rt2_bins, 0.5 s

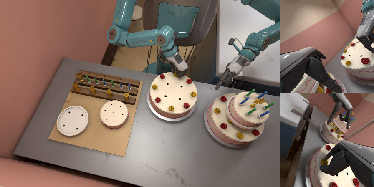R 406 55 121, 0 0 -100, 53 85 0, 12, tips 15 27 124, 16 63 125, 6 45 63. L 462 241 193, 39 -28 -88, -81 35 -47, 71, tips 15 12 123, 15 -104 124, 6 -44 75. Base. Camera 914 -22 842, -44 -10 -89, -22 98 0

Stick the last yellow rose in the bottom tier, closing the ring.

0 128 128 129 128 128 128 220 127 116 131 127 139 131 128 128 128 128 128 128 128 128 128 66 128 128 128 128 128 128 128 128 128 128 128 128
